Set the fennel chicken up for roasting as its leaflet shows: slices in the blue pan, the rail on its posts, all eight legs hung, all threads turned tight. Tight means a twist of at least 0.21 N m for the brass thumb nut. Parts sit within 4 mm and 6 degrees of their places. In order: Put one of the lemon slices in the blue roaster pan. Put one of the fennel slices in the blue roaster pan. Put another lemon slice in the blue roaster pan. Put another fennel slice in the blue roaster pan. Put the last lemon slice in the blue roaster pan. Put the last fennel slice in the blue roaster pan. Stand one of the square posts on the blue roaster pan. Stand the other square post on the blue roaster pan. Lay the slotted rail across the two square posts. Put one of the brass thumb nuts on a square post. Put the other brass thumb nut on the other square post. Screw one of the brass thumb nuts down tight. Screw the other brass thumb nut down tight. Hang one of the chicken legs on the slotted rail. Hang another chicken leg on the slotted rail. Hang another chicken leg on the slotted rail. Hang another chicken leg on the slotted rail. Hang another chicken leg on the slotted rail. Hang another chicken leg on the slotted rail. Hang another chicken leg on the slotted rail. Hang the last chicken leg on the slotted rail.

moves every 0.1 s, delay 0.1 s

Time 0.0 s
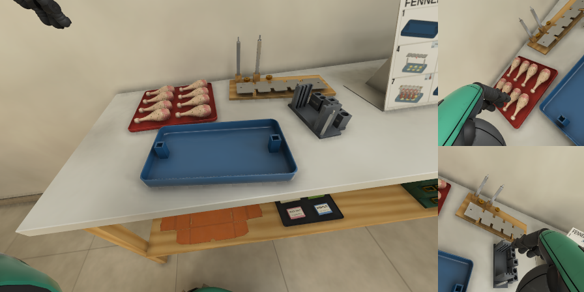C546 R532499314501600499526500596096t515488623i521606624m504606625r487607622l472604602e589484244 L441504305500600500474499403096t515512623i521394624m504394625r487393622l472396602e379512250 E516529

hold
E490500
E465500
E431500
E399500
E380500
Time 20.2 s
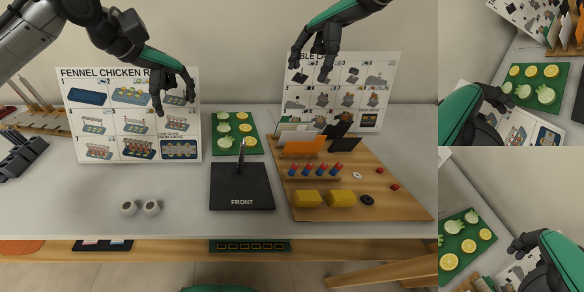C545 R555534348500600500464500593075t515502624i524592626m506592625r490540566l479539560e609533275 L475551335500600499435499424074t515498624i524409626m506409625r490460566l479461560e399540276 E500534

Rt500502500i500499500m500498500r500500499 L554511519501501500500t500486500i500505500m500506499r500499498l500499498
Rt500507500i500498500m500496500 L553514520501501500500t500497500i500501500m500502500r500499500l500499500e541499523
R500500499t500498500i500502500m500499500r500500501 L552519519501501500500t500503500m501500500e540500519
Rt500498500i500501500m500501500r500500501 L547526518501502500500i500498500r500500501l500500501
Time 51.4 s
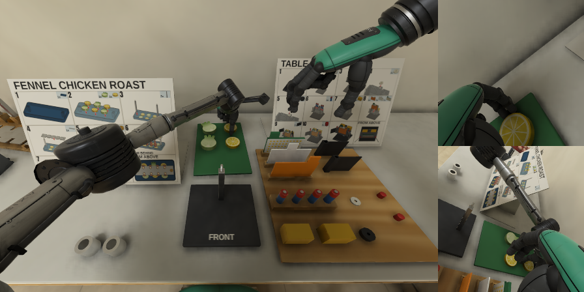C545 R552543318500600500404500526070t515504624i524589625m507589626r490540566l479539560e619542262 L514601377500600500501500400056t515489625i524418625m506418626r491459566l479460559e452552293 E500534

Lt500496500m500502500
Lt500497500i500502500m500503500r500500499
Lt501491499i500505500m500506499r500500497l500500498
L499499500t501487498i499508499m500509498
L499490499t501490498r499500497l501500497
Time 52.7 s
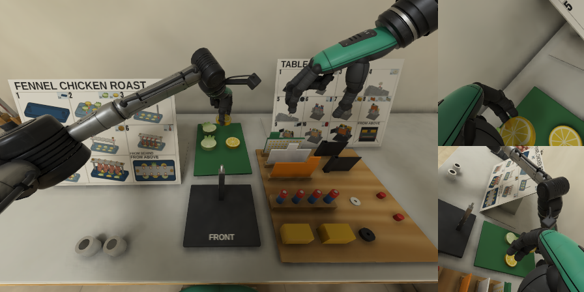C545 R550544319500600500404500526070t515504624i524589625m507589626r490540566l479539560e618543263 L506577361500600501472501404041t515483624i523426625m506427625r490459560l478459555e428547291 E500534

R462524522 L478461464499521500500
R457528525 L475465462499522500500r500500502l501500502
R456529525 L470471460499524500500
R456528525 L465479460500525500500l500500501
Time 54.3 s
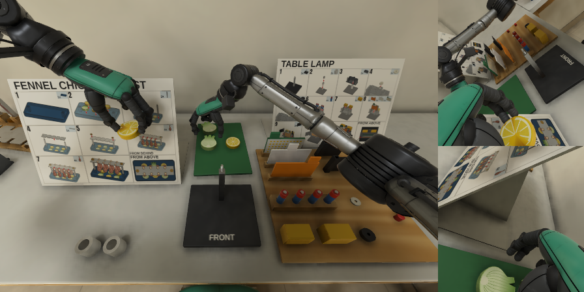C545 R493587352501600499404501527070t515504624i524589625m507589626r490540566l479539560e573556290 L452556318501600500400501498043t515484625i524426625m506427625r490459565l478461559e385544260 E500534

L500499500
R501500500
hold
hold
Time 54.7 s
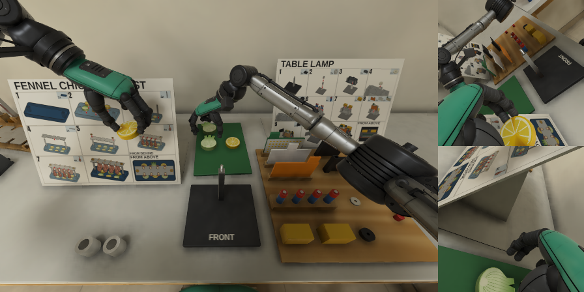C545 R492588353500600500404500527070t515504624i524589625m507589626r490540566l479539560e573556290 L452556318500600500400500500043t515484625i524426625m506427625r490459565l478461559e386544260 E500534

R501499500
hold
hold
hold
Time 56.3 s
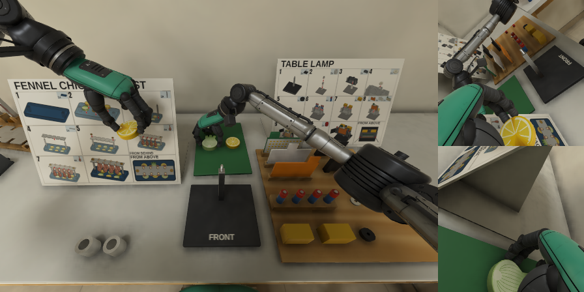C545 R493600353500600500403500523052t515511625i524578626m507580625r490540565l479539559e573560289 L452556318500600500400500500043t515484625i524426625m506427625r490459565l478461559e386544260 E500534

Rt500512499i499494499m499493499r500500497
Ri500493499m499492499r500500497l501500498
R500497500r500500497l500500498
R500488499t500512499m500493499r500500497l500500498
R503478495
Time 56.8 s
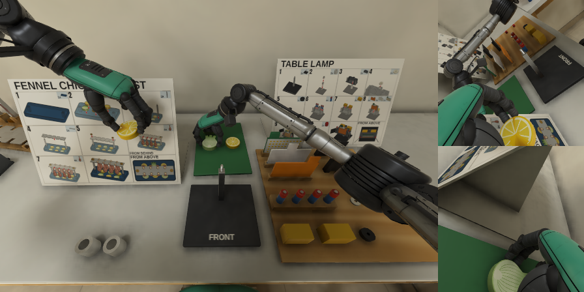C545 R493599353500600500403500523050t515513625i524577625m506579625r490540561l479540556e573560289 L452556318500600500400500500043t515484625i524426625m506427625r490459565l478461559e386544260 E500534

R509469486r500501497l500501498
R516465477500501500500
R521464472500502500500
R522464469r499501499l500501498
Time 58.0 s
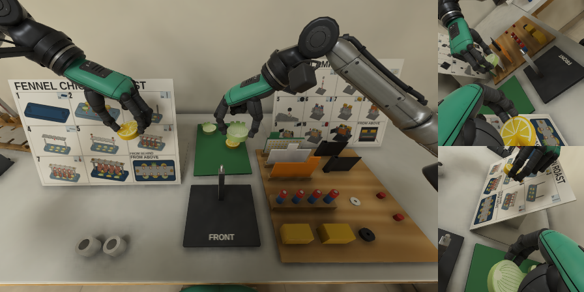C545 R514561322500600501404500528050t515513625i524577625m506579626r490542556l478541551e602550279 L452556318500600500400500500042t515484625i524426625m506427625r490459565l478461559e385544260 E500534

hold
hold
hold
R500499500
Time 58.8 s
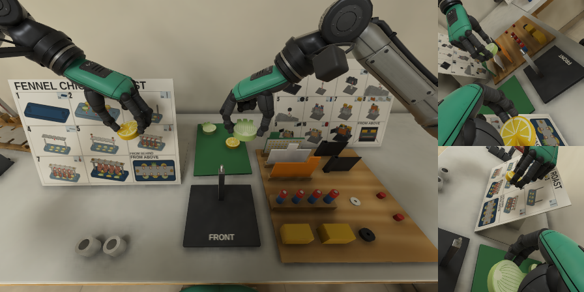C545 R517556319500600500404500528050t515513625i524577625m506579626r490542556l478541551e604548277 L452556318500600500400500500042t515484625i524426625m506427625r490459565l478461559e386544260 E500534

hold
hold
hold
B500501500
B500504500
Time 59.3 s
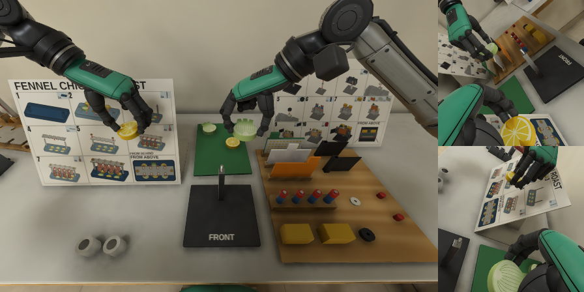C545 R517556319500600500404500528050t515513625i524577625m506579626r490542556l478541551e604548277 L452556318500600500400500500042t515484625i524426625m506427625r490459565l478461559e386544260 E500534

B499508500
B499512500
B498516500
B498520500
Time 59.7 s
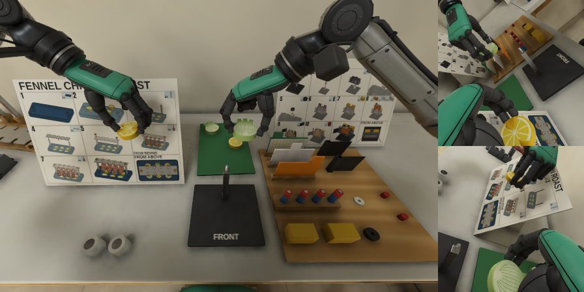C545 R517556319500600500404500528050t515513625i524577625m506579626r490542556l478541551e604548277 L451556318500600499400500500042t515484625i524426625m506427625r490459565l478461559e385544260 E500534

B497524500
B498528500
Rt502512499i499495500m500494499r500501499 B497531500
B497535500
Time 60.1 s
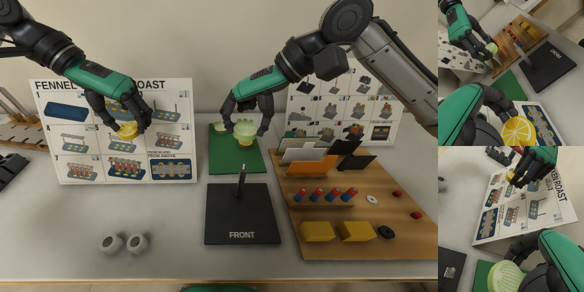C545 R517556319500600500404500528050t515513625i524577625m506579626r490542556l478541551e605548278 L451556318500600500400500500042t515484625i524426625m506427625r490459565l478461559e387544260 E500534

B496538500
R499499499 B496542499
B495544500
Rt500512499i499494499 B495548500
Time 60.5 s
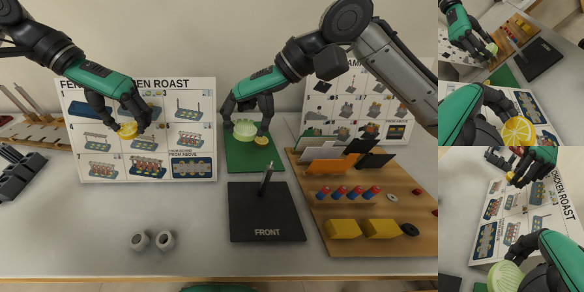C545 R517556319500600500404500528050t516513625i524577626m506579626r490543556l478541551e606548278 L451556318500600500400500500042t515484625i524426625m506427625r490459565l478461559e388544260 E500534

B495550500
B495553499
B495555500
B494558500
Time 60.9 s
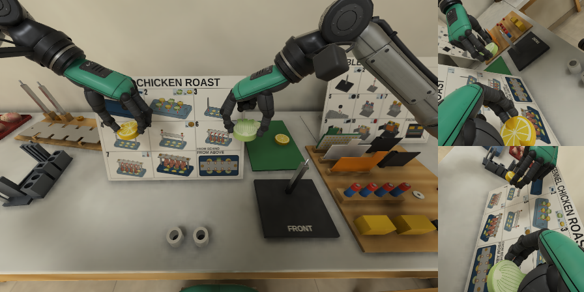C545 R517556319500600500404500528050t516513625i523577625m506578626r490543556l478541551e607548278 L451556318500600500400500500042t515484625i524426625m506427625r490459565l478461559e388544260 E500534

B494559500
Rt499512498i500495499 B494561500
B494563500
B494564500
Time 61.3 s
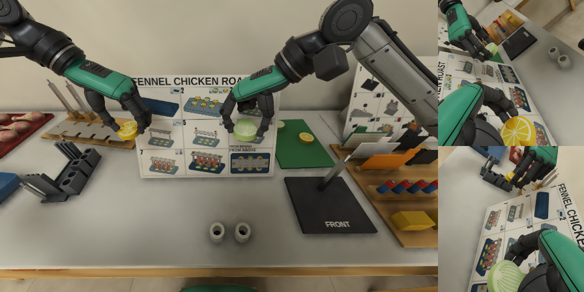C545 R517556319500600500404500528050t515513624i523577625m506579626r490543556l478541551e607548278 L451556318500600500400500500042t515484625i524426625m506427625r490459565l478461559e389544261 E500534

B494565500
B493566500
B493567499
B493567499
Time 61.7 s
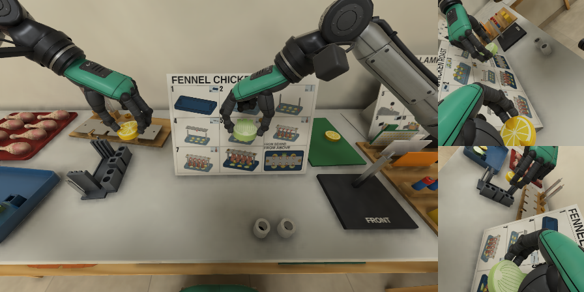C545 R517556318500600500404500528050t515513624i524577625m506579626r490543556l478541551e607548278 L452556318500600499400500500042t515484625i524426625m506427625r490459565l478461559e389544260 E500534

B494567500
B493566500
B494566500
B493566500
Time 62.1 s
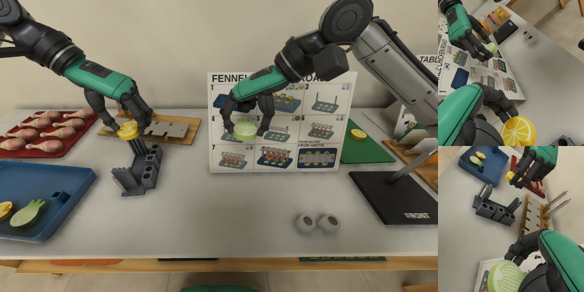C545 R517556318500600500404500528050t515513624i524577625m506579626r490543556l478541551e607548278 L452556318500600499400500500042t515484625i524426625m506427625r490459565l478461559e389544260 E500534

B494565500
B493564500
B494563500
B494561500
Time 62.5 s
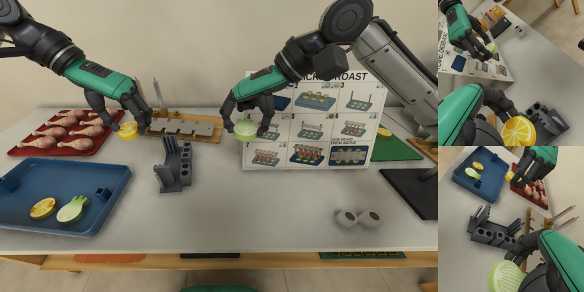C545 R517556319500600500404500528050t515513624i524577625m506579626r490543556l478541551e604548278 L452556318500600500400500500042t515484625i524426625m506427625r490459565l478461559e386544260 E500534

B495559500
B494557500
B494554499
B495552499
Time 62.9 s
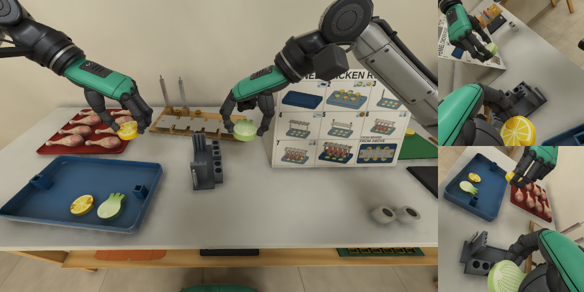C545 R517556319500600500404500528050t515513624i524577625m506579626r490543556l478541551e604548277 L452556318500600500400500500042t515484625i524426625m506427625r490459565l478461559e386544260 E500534

B496550500
B495547500
B495544500
Rt501512499 B496541500
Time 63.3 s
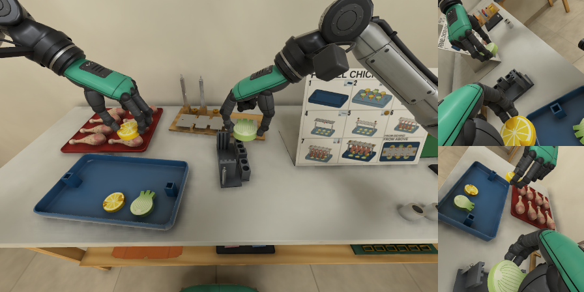C545 R517556318500600500404500528050t515513624i524577625m506579626r490543556l478541551e606548278 L452556318501600499400501500042t515484625i524426625m506427625r490459565l478461559e388544260 E500534

B497537500
B497533500
B497530500
B497527500
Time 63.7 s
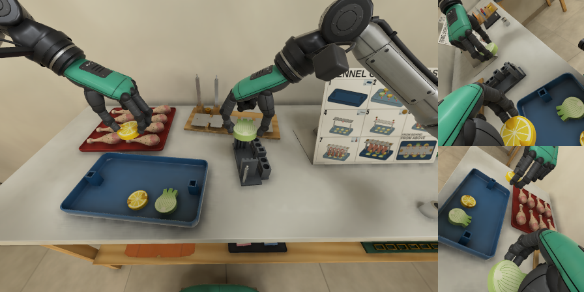C545 R517556319500600500404500528050t515513624i524577625m506579626r490543556l478541551e606548278 L452556318500600500400500500042t515484625i524426625m506427625r490459565l478461559e387544260 E500534

B497523500
B498519500
B499515500
B499512500
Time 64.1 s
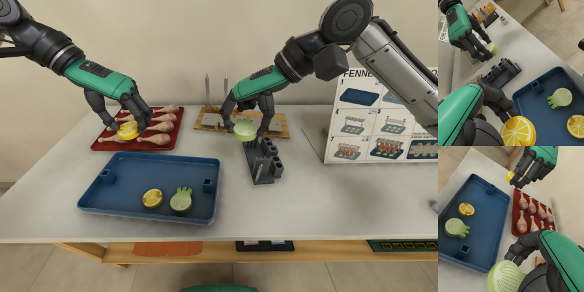C545 R517556319500600500404500528050t515513624i524577625m506579626r490543556l478541551e605548278 L452556318501600500400501500042t515484625i524426625m506427625r490459565l478461559e387544260 E500534

B499508500
hold
hold
hold
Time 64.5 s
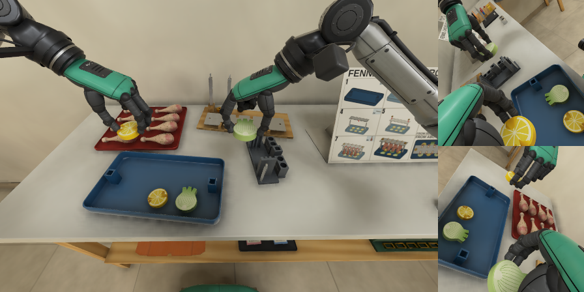C545 R517556319500600500404500528050t515513624i524577625m506579626r490543556l478541551e604548278 L452556318501600500400501500042t515484625i524426625m506427625r490459565l478461559e386544260 E500534

hold
hold
hold
L497509501
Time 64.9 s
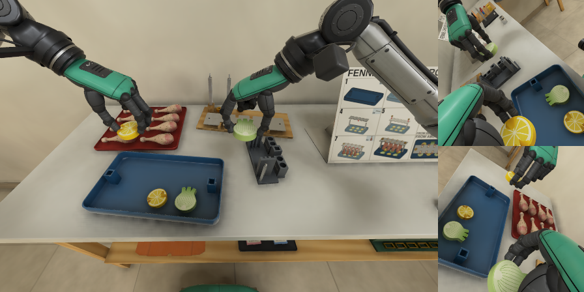C545 R517556319500600500404500528050t515513624i524577625m506579626r490543556l478541551e604548277 L452556318500600500400500500042t515484625i524426625m506427625r490459565l478461559e386544260 E500534

L495520502
L490535504
L487544506
L485549507500499500500
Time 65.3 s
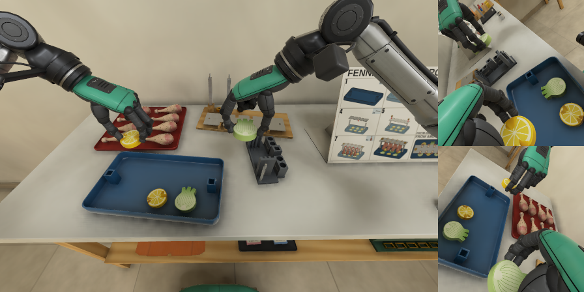C545 R517556319500600500404500528050t515513624i524577625m506579626r490543556l478541551e604548277 L449566320500600499400500500042t515484625i524426625m506427625r490459565l478461559e384546257 E500534

L485550507
L486550506501499501500
L486548506
L489538505e498504494
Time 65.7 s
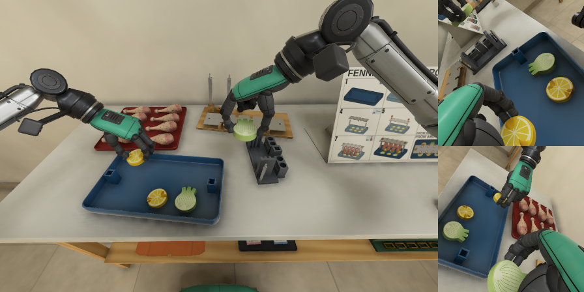C545 R517556319500600500404500528050t515513624i524577625m506579626r490543556l478541551e604548277 L443587322500600500400500499042t515484625i524426625m506427625r490459565l478461559e383551252 E500534

L492527503
L496513502
hold
hold
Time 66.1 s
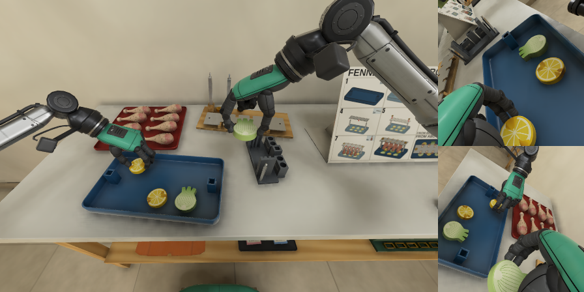C545 R517556318500600500404500528050t515513624i524577625m506579626r490543556l478541551e604548277 L440596323500600500400500499042t515484625i524426625m506427625r490459565l478461559e382552251 E500534

hold
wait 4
L501505500
L501511501500499500500
L501514500
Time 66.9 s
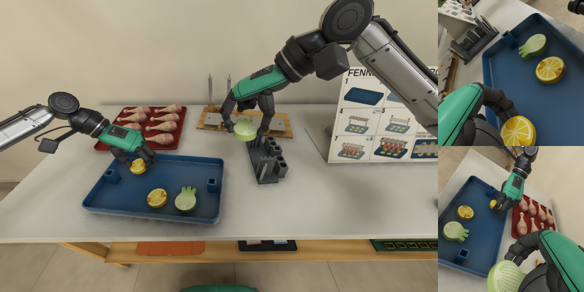C545 R517556318500600500404500528050t515513624i524577625m506579626r490543556l478541551e604548278 L440598324500600500400500499042t515484625i524426625m506427625r490459565l478461559e382552251 E500534

L500512500i500501500
L500508500t500501500i500498500m500497500
L500503500t500505500i500492500m500491500r500500501
Lt500508500i500489500m500488500
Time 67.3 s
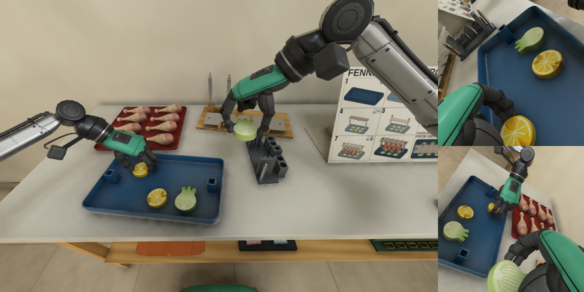C545 R517556318500600500404500528050t515513624i524577625m506579626r490543556l478541551e604548277 L440602324500600500400500498043t515484625i524426626m506426625r490459565l478461559e383554251 E500534

L500500500t500507500i500490500l501500501
Lm500495500
Li500498500
R499500500 L500498499
R491501500 L500489499
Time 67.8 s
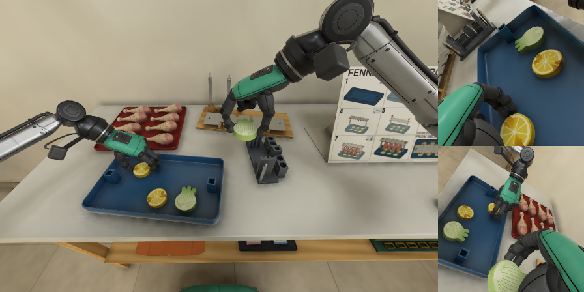C545 R517556318500600500404500528050t515513624i524577625m506579626r490543556l478541551e604548277 L440602324500600500400500498063t515492625i524414626m506414625r490459566l479461560e383554251 E500534

R480503500 L501477500500498500500
R466506501 L504464503500489500500
R455509502 L507455505500480499500
R449510502 L509449507500473499500
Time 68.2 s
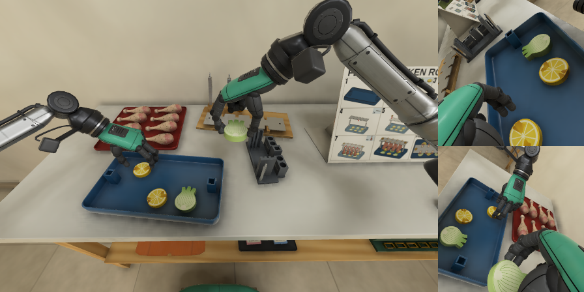C545 R509558319500600500404500528050t515513624i524577625m506579626r490543556l478541551e599549281 L441594324500600500400500492064t515493625i524414626m506414625r490459566l479461560e382552250 E500534

R449511501 L510448507500470500500
R450515501 L511448507500468500500
R452520502 L511448507500468499500
R455526502501499500500 L511448507500468499500e503486511
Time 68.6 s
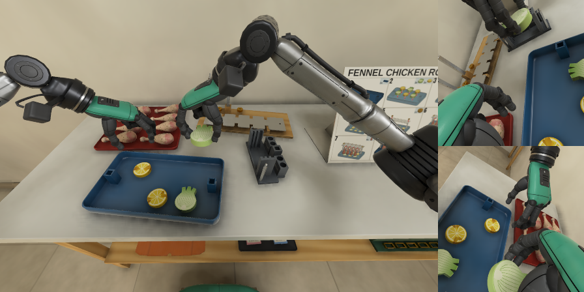C545 R489563320500600499404500528050t515513624i524577625m506579626r490543556l478541551e584550289 L445573327499600500412500453064t515493625i524414626m506414625r490459566l479461560e380546249 E500534

R460532501 L511448508499469500500e507486519
R466538501 L511448508499468500500
R471543501e482515499 L511450507500469499500
R474544501e484515498 L510459505500475500500
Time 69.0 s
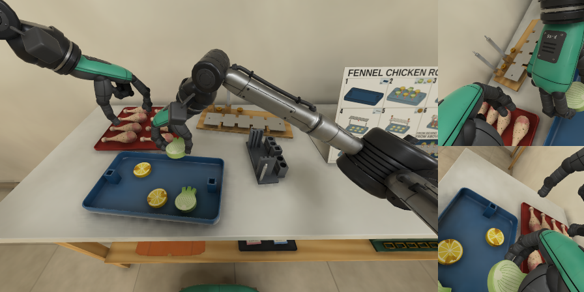C545 R472575320501600500404501527050t515513624i524577625m506579626r490543556l478541551e571554292 L449552331500600500442500419064t515493625i524414626m506414625r490459566l479461560e383540256 E500534

R477543500 L507470504500482500500
R482535500 L504485502500490500500
R487525500 L501494501
R493512500
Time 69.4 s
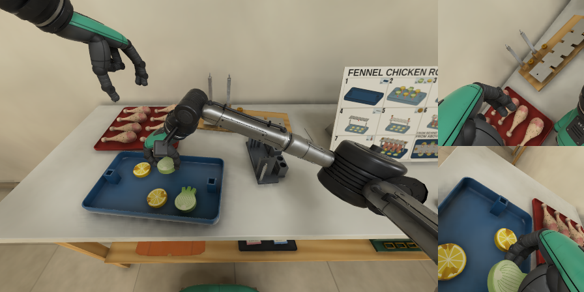C545 R463591320501600500404501527050t515513624i524577625m506579626r490543556l478541551e564560291 L452539333500600500466500406064t515493625i524414626m506414625r490459566l479461560e388536264 E500534

hold
hold
hold
hold
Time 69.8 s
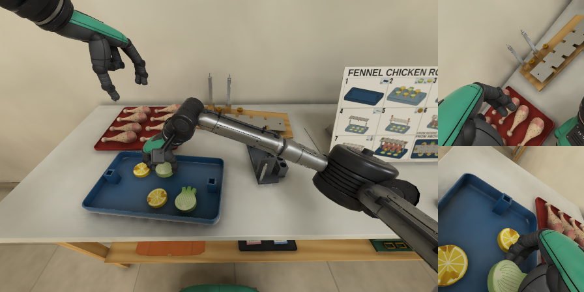C545 R461595320500600500404500527050t515513624i524577625m506579626r490543556l478541551e563561290 L452539333500600500467500406064t515493625i524414626m506414625r490459566l479461560e388536265 E500534

hold
R500500500
L499501499
R500500500
L500500500
hold
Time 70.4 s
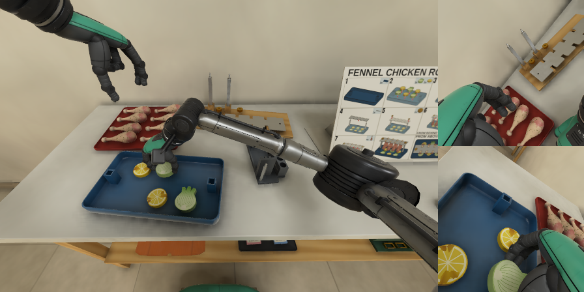C545 R461596321500600500404500527050t515513624i524577625m506579626r490543556l478541551e563561290 L452539333500600500467500406064t515493625i524414626m506414625r490459566l479461560e388536264 E500534

hold
R499506501500497500500
R498512501500495500500
R499514501500495500500
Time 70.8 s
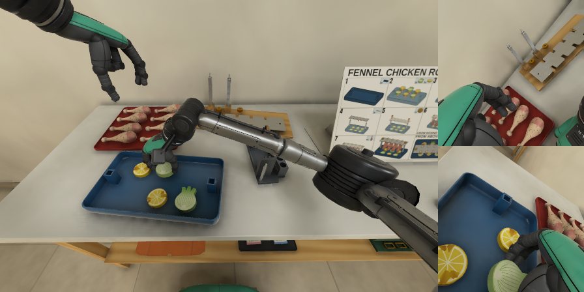C545 R461596321500600500403500526050t515513624i524577625m506579626r490543556l478541551e563562290 L452539333500600500467500406064t515493625i524414626m506414625r490459566l479461560e388536264 E500534

R500511500t501509500i499496500m500495499
R500507500t500503500i500499500m500498500
R500504500t500499500i500501500m500501500
Rt500499500m500502500
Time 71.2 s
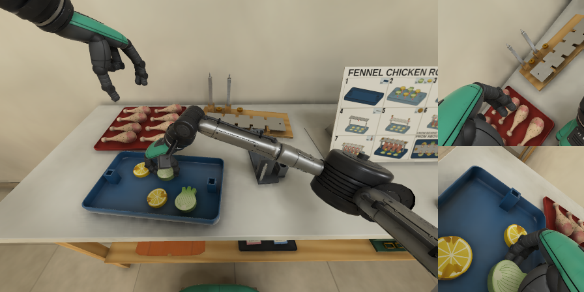C545 R460601321500600500402500522051t515512624i523577625m506579626r490543556l478541551e562564289 L452539333500600500467500406064t515493625i524414626m506414625r490459566l479461560e388536264 E500534

Rt500499500i500502500m500502500
Rt500498500i500503500m500502500
Rt500495500i500507500m500506500r500499501l500499501
Rt500493500i500508500m500508500r500499502l501498503
